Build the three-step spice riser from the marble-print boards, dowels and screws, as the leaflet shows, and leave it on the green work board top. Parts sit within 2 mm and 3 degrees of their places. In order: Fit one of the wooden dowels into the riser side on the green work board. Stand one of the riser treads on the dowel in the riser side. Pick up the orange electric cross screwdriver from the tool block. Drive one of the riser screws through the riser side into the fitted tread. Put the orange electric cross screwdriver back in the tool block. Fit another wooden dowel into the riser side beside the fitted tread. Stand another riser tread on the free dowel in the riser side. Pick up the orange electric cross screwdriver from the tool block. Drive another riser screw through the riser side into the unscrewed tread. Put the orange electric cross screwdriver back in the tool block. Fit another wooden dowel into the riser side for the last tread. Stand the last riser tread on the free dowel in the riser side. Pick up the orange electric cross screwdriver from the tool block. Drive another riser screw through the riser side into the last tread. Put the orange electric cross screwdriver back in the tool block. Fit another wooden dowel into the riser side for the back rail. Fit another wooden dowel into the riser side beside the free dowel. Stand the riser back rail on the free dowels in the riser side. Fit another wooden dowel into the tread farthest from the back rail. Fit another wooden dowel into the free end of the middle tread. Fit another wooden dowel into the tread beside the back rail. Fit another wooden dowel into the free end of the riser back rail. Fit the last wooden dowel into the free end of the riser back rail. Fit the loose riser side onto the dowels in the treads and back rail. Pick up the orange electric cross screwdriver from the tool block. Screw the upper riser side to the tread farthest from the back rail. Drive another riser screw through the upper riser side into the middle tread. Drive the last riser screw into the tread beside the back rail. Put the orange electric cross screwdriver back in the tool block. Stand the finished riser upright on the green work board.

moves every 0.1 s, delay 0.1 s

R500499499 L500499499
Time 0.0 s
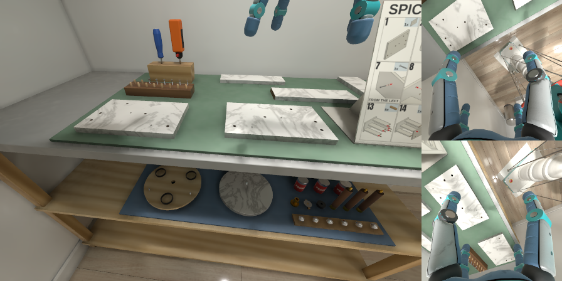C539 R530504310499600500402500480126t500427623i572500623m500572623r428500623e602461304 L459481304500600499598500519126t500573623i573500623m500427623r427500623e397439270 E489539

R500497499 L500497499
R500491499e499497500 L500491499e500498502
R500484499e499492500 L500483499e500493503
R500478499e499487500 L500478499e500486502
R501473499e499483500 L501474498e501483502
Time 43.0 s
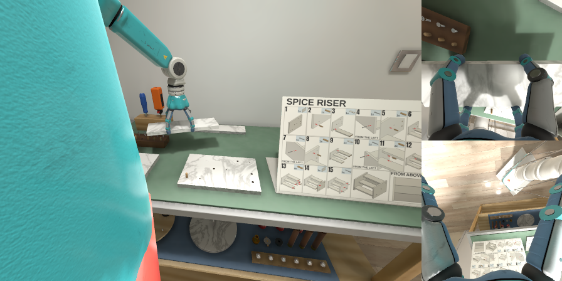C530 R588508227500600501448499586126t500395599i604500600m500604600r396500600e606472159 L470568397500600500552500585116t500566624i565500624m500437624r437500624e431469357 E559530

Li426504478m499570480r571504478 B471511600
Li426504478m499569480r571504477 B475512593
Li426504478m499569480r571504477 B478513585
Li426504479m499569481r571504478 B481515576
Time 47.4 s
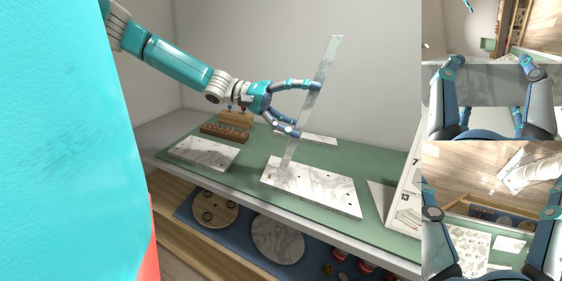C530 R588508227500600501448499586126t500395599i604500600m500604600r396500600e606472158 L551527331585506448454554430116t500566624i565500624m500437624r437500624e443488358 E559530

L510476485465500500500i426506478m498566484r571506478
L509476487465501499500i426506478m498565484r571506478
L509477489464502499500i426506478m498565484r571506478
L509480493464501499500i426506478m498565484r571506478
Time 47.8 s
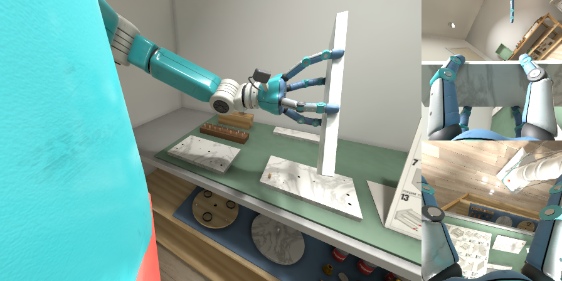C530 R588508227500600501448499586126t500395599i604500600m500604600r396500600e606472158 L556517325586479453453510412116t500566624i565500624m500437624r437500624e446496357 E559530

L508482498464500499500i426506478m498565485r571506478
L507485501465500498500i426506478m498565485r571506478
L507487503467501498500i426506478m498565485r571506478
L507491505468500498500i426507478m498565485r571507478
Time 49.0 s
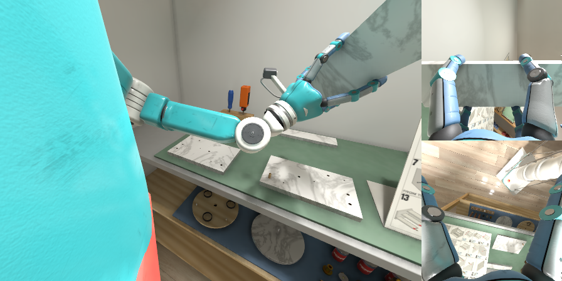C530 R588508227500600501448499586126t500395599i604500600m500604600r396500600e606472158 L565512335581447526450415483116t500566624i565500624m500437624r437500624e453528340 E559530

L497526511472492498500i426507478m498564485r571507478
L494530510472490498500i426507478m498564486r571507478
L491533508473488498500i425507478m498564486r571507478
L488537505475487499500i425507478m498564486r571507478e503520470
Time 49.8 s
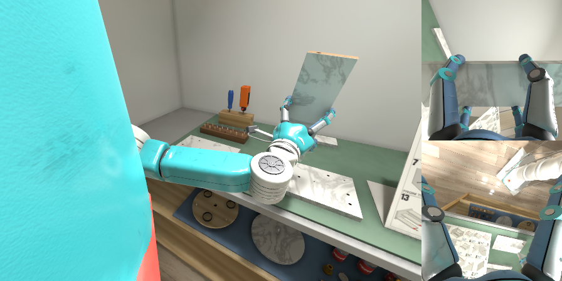C530 R588508227500600501448499586126t500395599i604500600m500604600r396500600e606472158 L558543344560486579442424531116t500566624i565500624m500437624r437500624e455546316 E559530

L491518501491492500500i425507478m497563486r571507478
L495509500495496500500i425507478m497563486r571507478
Li425507478m497563486r571507478
Li425507478m497563486r571507478
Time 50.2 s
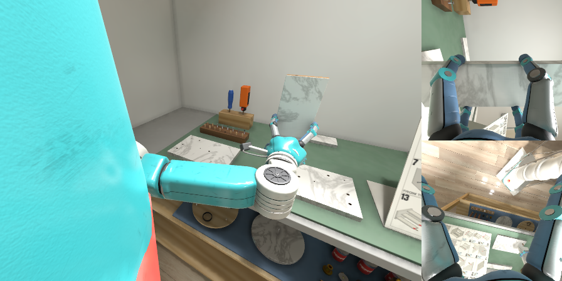C530 R588508227500600501448499586126t500395599i604500600m500604600r396500600e606472158 L554553344550499587438429535116t500566624i565500624m500437624r437500624e456549309 E559530

Li425508478m497563486r571508478
Li425508478m497563486r571508478
Li425508478m497563487r571508478
Li425508478m497563487r571508478
Li425508478m497563487r571508478
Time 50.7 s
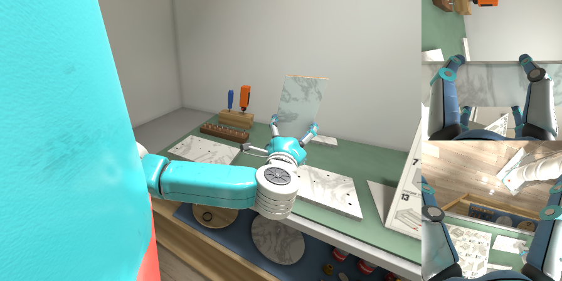C530 R588508227500600501448499586126t500395599i604500600m500604600r396500600e606472158 L554553344550499587438429535116t500566624i565500624m500437624r437500624e456549309 E559530

Li425508478m497562487r571508478
L500500500i425508478m497562487r571508478
L501502501499500500500i425508478m497562487r571508478
L502506502499500499500i425508478m497562487r571508478
L502509502499499498500i425508478m497562487r571508478
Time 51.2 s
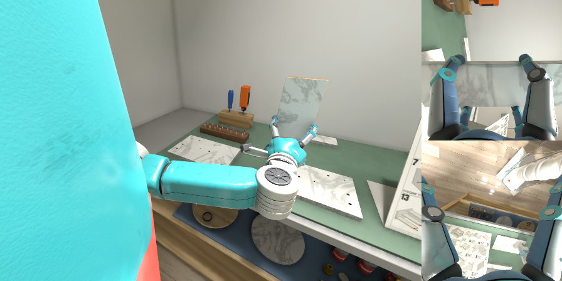C530 R588508227500600501448499586126t500395599i604500600m500604600r396500600e606472158 L554554345550500587438430535116t500566624i565500624m500437624r437500624e456549309 E559530

L501510501i425508478m497562487r571508478
L500509501499500499500i425508478m497562487r571508478
L500508500i425508478m497562487r571508478
L499506499i425508478m497562487r571508478
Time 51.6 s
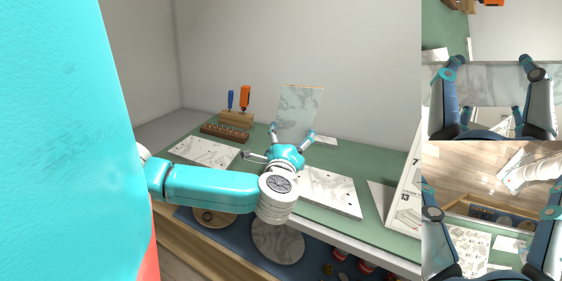C530 R588508227500600501448499586126t500395599i604500600m500604600r396500600e606472158 L555559345549500587437431536116t500566624i565500624m500437624r437500624e458549308 E559530

L499507499i425508478m497561487r571508478
L499507500i425508478m497561487r571508478
L499508501i425508478m497561488r571508478
Li425508478m497561488r571508478
Li426508478m497561488r571508478
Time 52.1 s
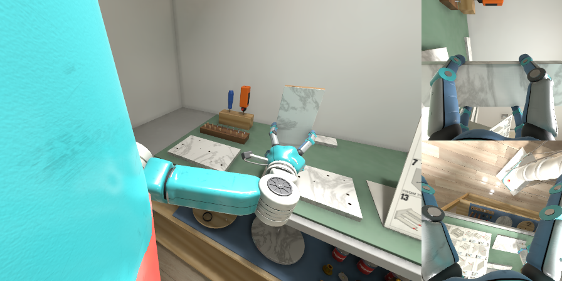C530 R588508227500600501448499586126t500395599i604500600m500604600r396500600e606472158 L555559345549499587437430535116t500566624i565500624m500437624r437500624e458549308 E559530

L498507501i426508478m497561488r571508478
Li426509478m497561488r571509478
L498509501i426509478m497561488r571509478
L498512501i426509478m497561488r571509478
L498515501t500448495i427500479m500572478r572500478e501500501
L498518501
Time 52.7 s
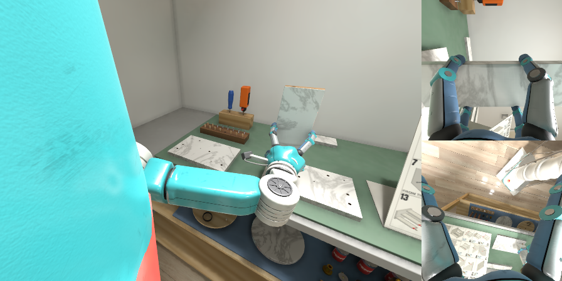C530 R588508227500600501448499586126t500395599i604500600m500604600r396500600e606472159 L555559346549498587437430534116t500566624i564500624m500437624r437500624e459549308 E559530

L498518502
hold
hold
L497519502
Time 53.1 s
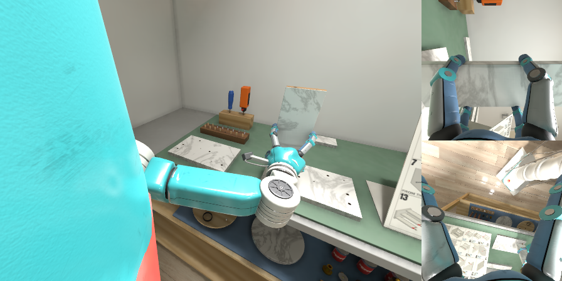C530 R588508227500600501448499586126t500395599i604500600m500604600r396500600e606472159 L556559346549498587437430533115t500566624i564500624m500437624r437500624e460549309 E559530

L497521502
hold
L497521503
hold
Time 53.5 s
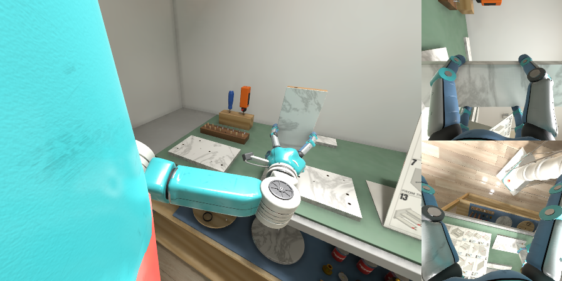C530 R588508227500600501448499586126t500395599i604500600m500604600r396500600e607472159 L556560346549497587437429533115t500565624i564500624m500437624r436500624e460549309 E559530

hold
L497515503
L497510503
L497505503
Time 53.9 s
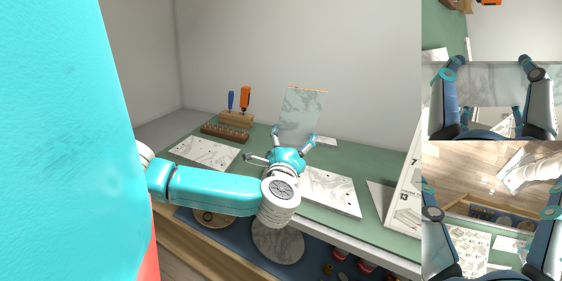C530 R588508227500600501448499586126t500395599i604500600m500604600r396500600e606472159 L556559345549498587438429533115t500565624i564500624m500437624r436500624e460549309 E559530

L497501502
L497501501
hold
hold
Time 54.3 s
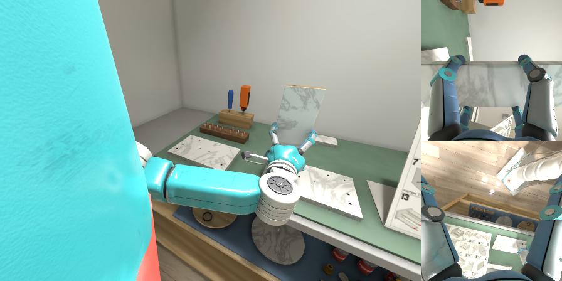C530 R588508227500600501448499586126t500395599i604500600m500604600r396500600e606472158 L555559345549500587437430535115t500565624i564500624m500437624r436500624e458549308 E559530

hold
L498498500
L498495500
L498493500499499499500
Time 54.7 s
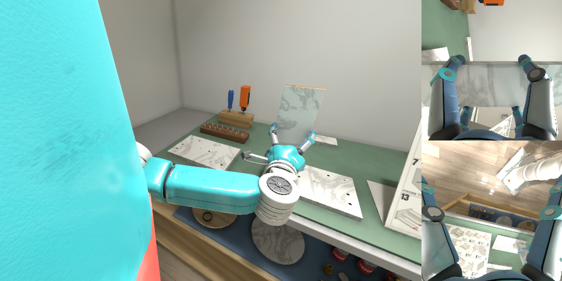C530 R588508227500600501448499586126t500395599i604500600m500604600r396500600e606472158 L555559345549500587437431536115t500565624i564500624m500437624r436500624e458549308 E559530

L498492500
L499494499
hold
hold
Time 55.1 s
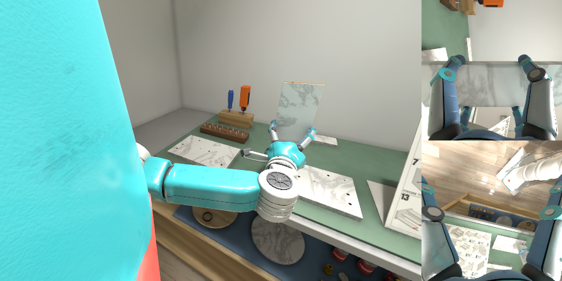C530 R588508227500600501448499586126t500395599i604500600m500604600r396500600e606472158 L554557345549500587436432536115t500565624i564500624m500437624r436500624e457549308 E559530

hold
hold
L499498500500501500500
L498499499501502501500
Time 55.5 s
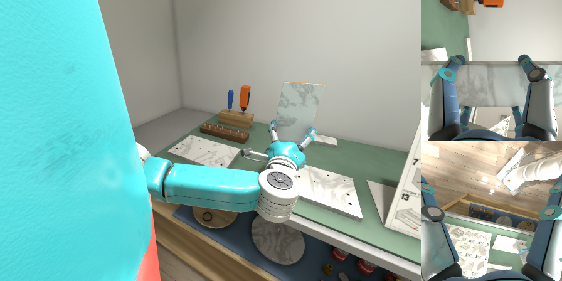C530 R588508227500600501448499586126t500395599i604500600m500604600r396500600e606472158 L555557345549500587436432536115t500565624i564500624m500437624r436500624e457549308 E559530

L497501499501502501500e495498506
L497504499501502501500
L498505500501502501500
L499506499
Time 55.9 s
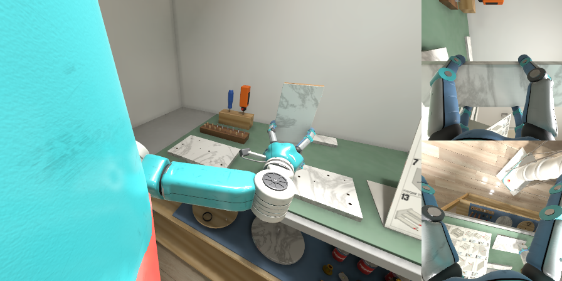C530 R588508227500600501448499586126t500395599i604500600m500604600r396500600e606472158 L554558345551500586438431537115t500565624i564500624m500437624r436500624e456549310 E559530

L499506499
L499507499
L499508500
hold
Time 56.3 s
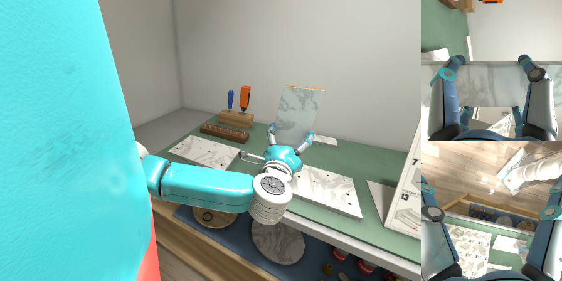C530 R588508227500600501448499586126t500395599i604500600m500604600r396500600e606472158 L554559345552499585439430536115t500565624i564500624m500437624r436500624e456549310 E559530

L499508501
hold
L499508501
hold
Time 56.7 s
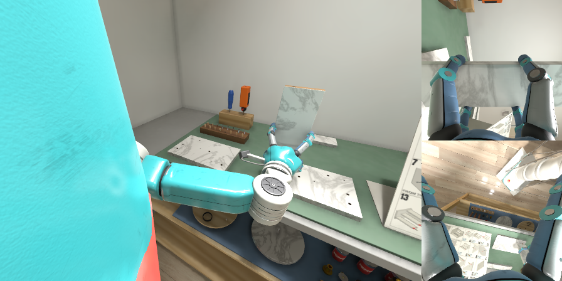C530 R588508227500600501448499586126t500395599i604500600m500604600r396500600e606472158 L554559345552499585439429536115t500565624i564500624m500437624r436500624e456549310 E559530

hold
L499511501
L499514501
L499516501
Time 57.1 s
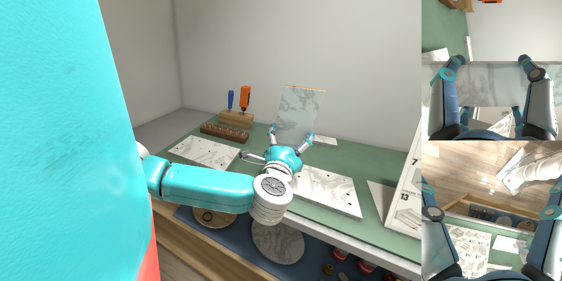C530 R588508227500600501448499586126t500395599i604500600m500604600r396500600e606472159 L554559345552498586439429535115t500565624i564500624m500437624r436500624e456549310 E559530

L499519502
hold
L498519502
hold
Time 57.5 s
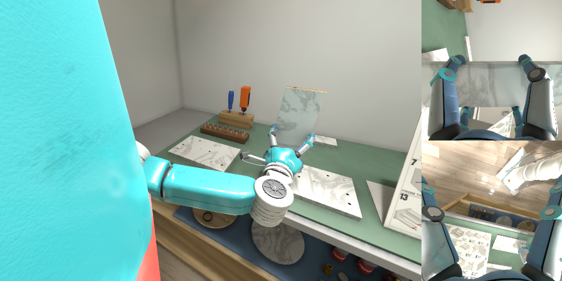C530 R588508227500600501448499586126t500395599i604500600m500604600r396500600e606472159 L555560345552497586439428534115t500565624i564500624m500437624r436500624e457549310 E559530

hold
L498514503
L498509503
L498504503
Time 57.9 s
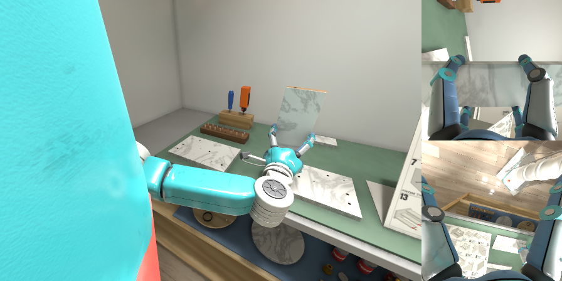C530 R588508227500600501448499586126t500395599i604500600m500604600r396500600e606472159 L555560345552498585440428534115t500565624i564500624m500437624r436500624e457549310 E559530

L498501502
L498501501
hold
L498501500
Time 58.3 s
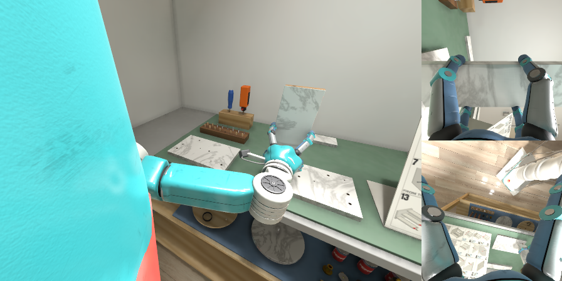C530 R588508227500600501448499586126t500395599i604500600m500604600r396500600e606472158 L554559345552500585440429536115t500565624i564500624m500437624r436500624e456549309 E559530

hold
L499500500
L499496500499499499500
L499490500e501498503
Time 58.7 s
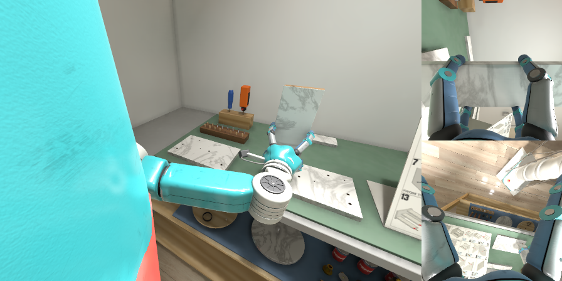C530 R588508227500600501448499586126t500395599i604500600m500604600r396500600e606472158 L554559345552500585439430537115t500565624i564500624m500437624r436500624e455549309 E559530

L499485500
L500485500
L499491500
hold
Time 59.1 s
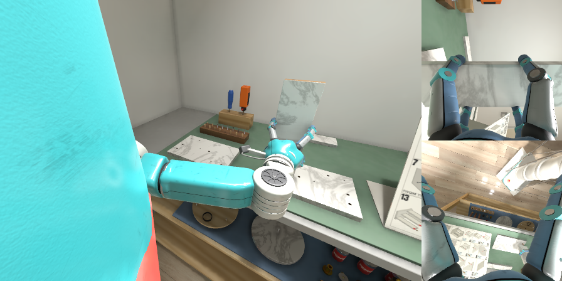C530 R588508227500600501448499586126t500395599i604500600m500604600r396500600e606472158 L554555345551500586439430537115t500565624i564500624m500437624r436500624e455548310 E559530

L499498500
hold
hold
hold
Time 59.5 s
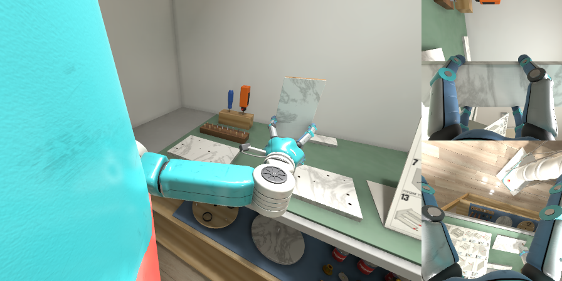C530 R588508227500600501448499586126t500395599i604500600m500604600r396500600e606472158 L554554345551500586438430537115t500565624i564500624m500437624r436500624e455548310 E559530

L500501500
L501503501
L502505501
L501507501
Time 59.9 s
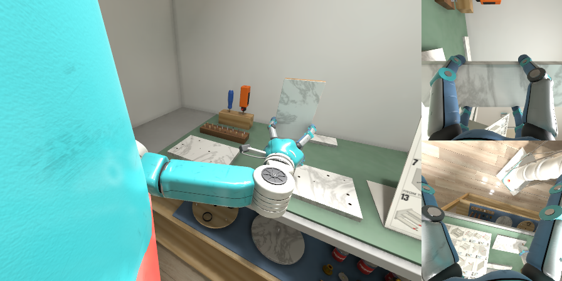C530 R588508227500600501448499586126t500395599i604500600m500604600r396500600e606472158 L554555346551500586438430537115t500565624i564500624m500437624r436500624e456548310 E559530

L500508501
L500507500
L499506500
L499505499
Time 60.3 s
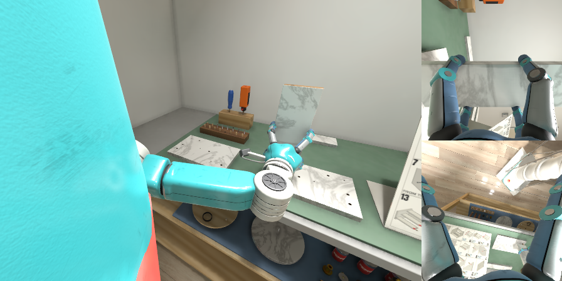C530 R588508227500600501448499586126t500395599i604500600m500604600r396500600e606472158 L555559346551500586438430537115t500565624i564500624m500437624r436500624e456549309 E559530

L499506500
L499507500
hold
hold
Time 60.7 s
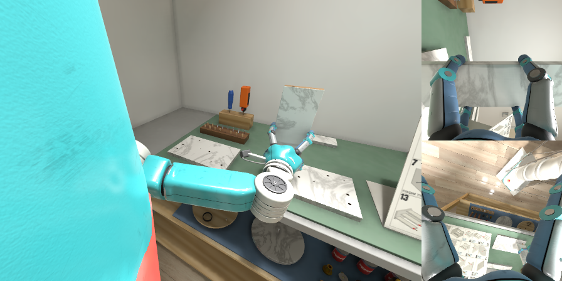C530 R588508227500600501448499586126t500395599i604500600m500604600r396500600e606472158 L555559346551499586438430536115t500565624i564500624m500437624r436500624e457549310 E559530

L499510501498500500500
L499513501
L498516500
L498518501
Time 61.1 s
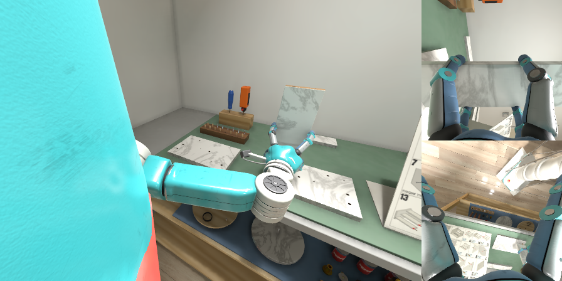C530 R588508227500600501448499586126t500395599i604500600m500604600r396500600e606472159 L555560347551499586439429535115t500565624i564500624m500437624r436500624e458549310 E559530

L498519501
hold
hold
L497514502
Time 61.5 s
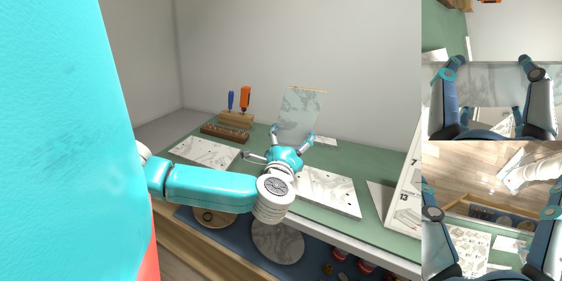C530 R588508227500600501448499586126t500395599i604500600m500604600r396500600e606473159 L556560347551498586439429535115t500565624i564500624m500437624r436500624e458549310 E559530

L497509502e497500502
L497505502
L497501501
L497501501
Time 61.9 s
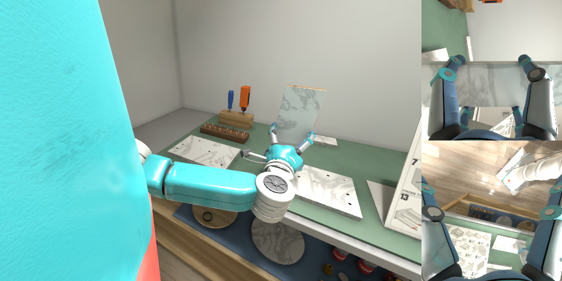C530 R588508227500600501448499586126t500395599i604500600m500604600r396500600e606472158 L555559346551499586439429536115t500565624i564500624m500437624r436500624e457548310 E559530

L498501500
hold
hold
L499498500
L498495500
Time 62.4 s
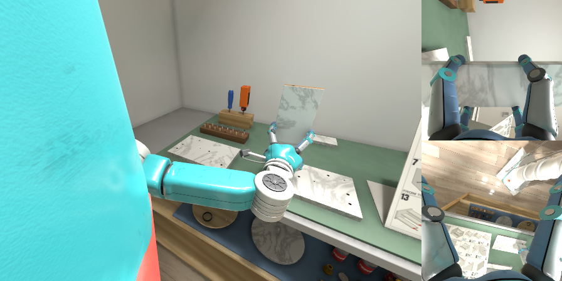C530 R588508227500600501448499586126t500395599i604500600m500604600r396500600e606472158 L555559346551500586439430537115t500565624i564500624m500437624r436500624e457548310 E559530

L498492501
L499491501
hold
hold
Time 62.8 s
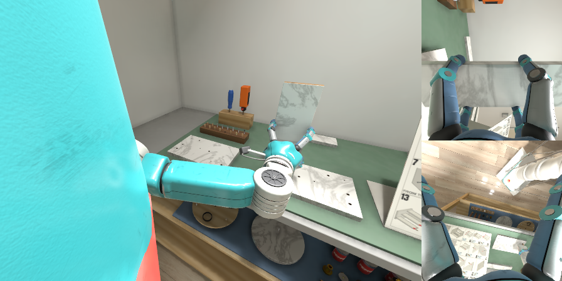C530 R588508227500600501448499586126t500395599i604500600m500604600r396500600e606472158 L554557347551501586439430537115t500565624i564500624m500437624r436500624e456548310 E559530

L499498499
hold
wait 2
L500498498
L500499497
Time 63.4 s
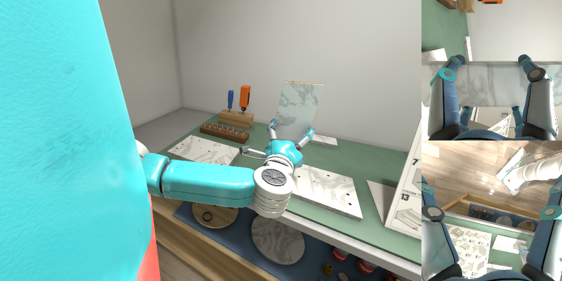C530 R588508227500600501448499586126t500395599i604500600m500604600r396500600e606472158 L554557347551500586439430537115t500565624i564500624m500437624r436500624e456548310 E559530

L500500496
L500502496
L500505497
L500507499
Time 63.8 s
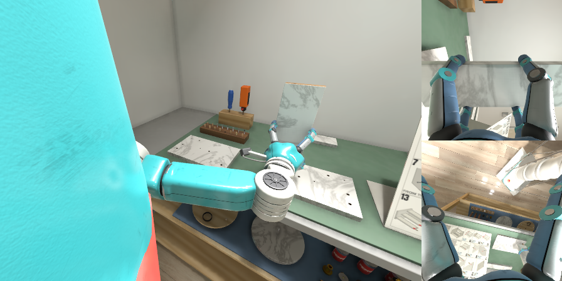C530 R588508227500600501448499586126t500395599i604500600m500604600r396500600e606472158 L555558345551500586439430537115t500565624i564500624m500437624r436500624e456549309 E559530

L500506500
L499506500500500500500
L499507500
L499508501
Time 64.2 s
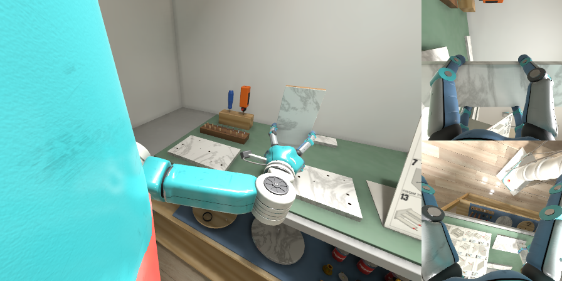C530 R588508227500600501448499586126t500395599i604500600m500604600r396500600e606472158 L555559345551499586439430536115t500565624i564500624m500437624r436500624e457549309 E559530

L499508501
hold
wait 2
L498511501
L498514501
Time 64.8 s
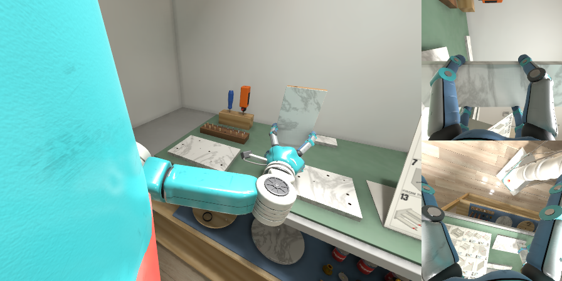C530 R588508227500600501448499586126t500395599i604500600m500604600r396500600e606472158 L555559345551499586439429535115t500565624i564500624m500437624r436500624e457549309 E559530

L498516502
L498519502
hold
hold
